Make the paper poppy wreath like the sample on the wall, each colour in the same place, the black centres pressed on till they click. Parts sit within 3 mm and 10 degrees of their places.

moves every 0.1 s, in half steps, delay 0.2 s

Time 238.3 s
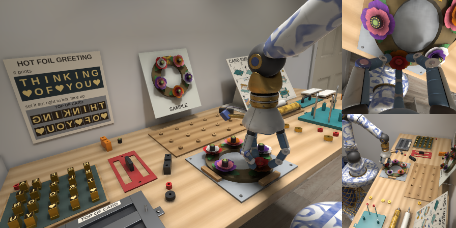C518 R550572358500600501588500548039t500471646i524513646m477513646e587468298

Ri502501500
R500496500
R500480502t500499500m499501500
R495464503500498500500i501501500
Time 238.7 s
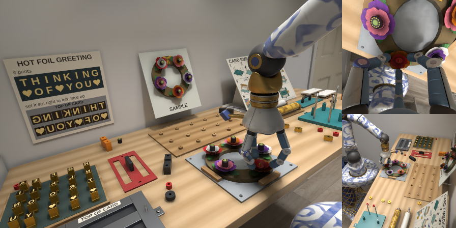C518 R550572358500600501588500548044t500470646i526515646m474515646e587468298

R470454514503490505500
R443452529506482509500
R422468539509474514500
R411488544513470517500
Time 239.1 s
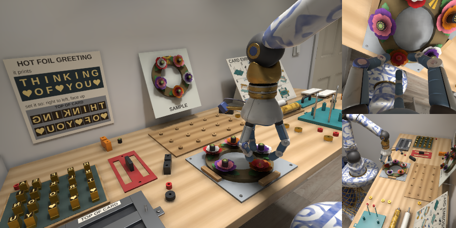C518 R544563361497600503584501554045t500469646i527515646m474515646e587468297

R406498547513470517500
R402500549515470517500
R402502549517468518500
R400502546519468516500
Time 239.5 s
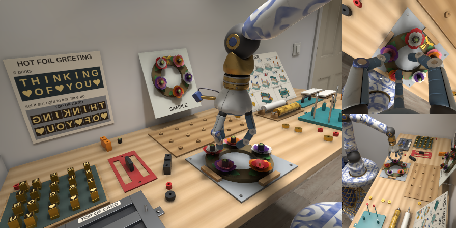C518 R527561370486599509572504569046t500469646i527515646m474515646e592467318

R400502546519470516500
R401502544519470516500e480530584
R403502545521470515500e472532574
R402502547523470515500
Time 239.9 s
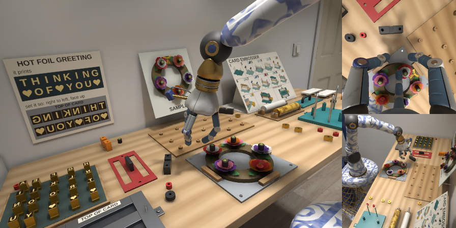C518 R505561380472595516554502584046t500469646i527515646m474515646e590472340

R402502547524472513500
R402502547524472513500
R403502545526472514500
R404502545526474512500
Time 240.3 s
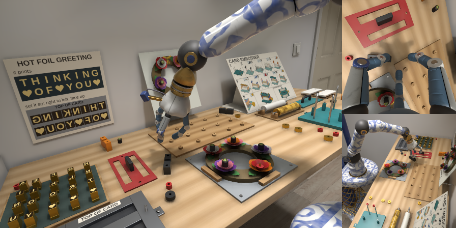C518 R484561390460589523536492593046t500469646i527515646m474515646e581480352

R406504547526476512500e447546540
R407510554525478509500
R413518561521480509500
R421526565519484508500
